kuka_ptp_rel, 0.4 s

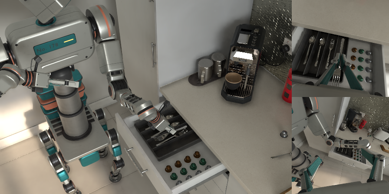R joints 78 42 -49 119 -91 83 -70, 417 -38 503, -4 81 -58, 84 35 43, 144. L joints 42 -10 4 75 75 146 16, 625 363 157, 0 53 -85, 100 0 -1, 6. Torso joints 357. Camera 1613 -241 1512, -65 31 -69, 48 88 -5

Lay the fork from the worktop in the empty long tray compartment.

L: PTP_REL {A1 -2.75, A2 4.08, A3 -2.89, A4 -5.25, A5 14.82, A6 -11.08, A7 14.34}
L: GRIP(0.0)
